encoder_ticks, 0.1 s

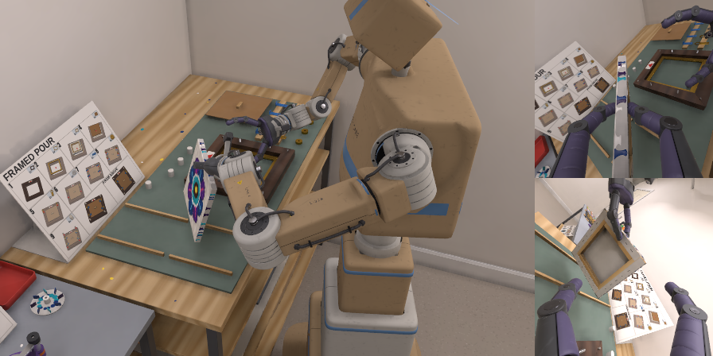R joints 28 67 -88 111 39 15 84, 402 -220 1026, 72 69 0, 38 -39 84, 122, tips 0 -70 146, 0 69 146. L joints 70 21 -84 102 -28 -31 153, 468 -63 1057, 49 -70 -52, -87 -37 -33, 9, tips 0 11 144, 0 -15 147. Torso joints 590. Base. Camera 232 1118 1937, 5 -79 -61, -100 -7 1
2369,2807,1050,3310,2494,2216,3001,122,0,-70,146,0,69,146,2845,2288,1096,3210,1726,1698,3788,9,0,11,144,0,-15,147,590,0,0,2048

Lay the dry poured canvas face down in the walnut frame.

2373,2740,1056,3241,2486,2216,3003,122,0,-69,147,0,69,147,2817,2247,1165,3143,1696,1717,3878,0,0,-16,128,0,30,114,589,0,0,2048
